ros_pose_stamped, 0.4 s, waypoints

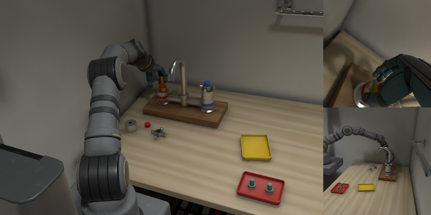R 659 174 100, 0 0 -100, 95 -31 0, 35, tips 14 16 104, 18 63 105, 4 63 105. Base. Camera -385 -404 763, 74 40 -54, 43 -90 -8
pose: {position: {x: 0.6593, y: 0.1743, z: 0.1005}, orientation: {x: -0.809, y: -0.588, z: 0.000, w: 0.000}}
gripper: {position: 0.0353}
thumb: {thumb_x: 0.0138, thumb_y: 0.0155, thumb_z: 0.1044}
index: {index_x: 0.0177, index_y: 0.0634, index_z: 0.1053}
middle: {middle_x: 0.0037, middle_y: 0.0635, middle_z: 0.1053}
base: {forward: 0.0000, left: 0.0000, turn_left: 0.000}

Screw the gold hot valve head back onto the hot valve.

pose: {position: {x: 0.6517, y: 0.1251, z: 0.1004}, orientation: {x: -0.799, y: -0.602, z: 0.000, w: 0.000}}
gripper: {position: 0.0358}
thumb: {thumb_x: 0.0131, thumb_y: 0.0157, thumb_z: 0.1045}
index: {index_x: 0.0178, index_y: 0.0634, index_z: 0.1053}
middle: {middle_x: 0.0031, middle_y: 0.0618, middle_z: 0.1048}
